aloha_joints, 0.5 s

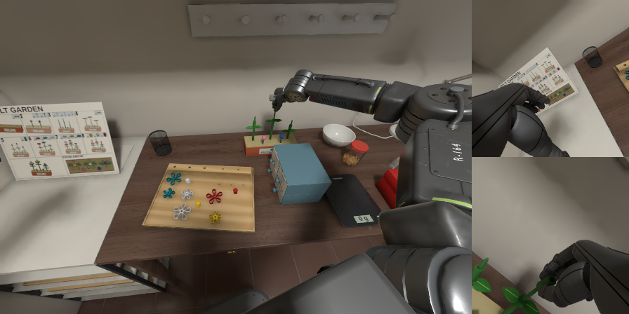R joints 108 59 -117 83 58 -43 58, 662 -410 232, 24 -6 -97, 93 -26 25, 6, tips 12 30 104, 20 48 106, 5 49 106, -8 36 48, -18 34 45. L joints 155 77 -132 119 88 -74 40, 459 336 353, 0 0 -100, -100 0 0, 81, tips 13 10 103, 18 -89 104, 3 -90 105, -11 -90 102, -24 -88 86. Torso joints 672. Base. Head -21 46. Camera 129 -28 593, 65 -25 -72, -35 -93 0
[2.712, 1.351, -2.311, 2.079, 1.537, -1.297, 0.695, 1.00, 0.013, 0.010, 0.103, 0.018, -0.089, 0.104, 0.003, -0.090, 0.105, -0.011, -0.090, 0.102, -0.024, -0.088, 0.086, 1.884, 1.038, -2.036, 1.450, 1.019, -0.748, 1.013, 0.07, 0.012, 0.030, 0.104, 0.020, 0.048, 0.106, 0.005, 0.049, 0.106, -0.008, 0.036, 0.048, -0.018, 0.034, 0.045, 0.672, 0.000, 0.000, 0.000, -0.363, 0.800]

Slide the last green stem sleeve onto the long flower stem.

[2.711, 1.351, -2.311, 2.078, 1.538, -1.297, 0.694, 1.00, 0.013, 0.010, 0.103, 0.018, -0.089, 0.104, 0.003, -0.090, 0.105, -0.011, -0.090, 0.102, -0.024, -0.088, 0.086, 1.890, 0.971, -2.035, 1.331, 1.238, -0.816, 0.838, 0.00, 0.013, 0.037, 0.102, 0.019, 0.044, 0.104, 0.005, 0.046, 0.104, -0.008, 0.036, 0.048, -0.018, 0.034, 0.045, 0.672, 0.000, 0.000, 0.000, -0.363, 0.800]
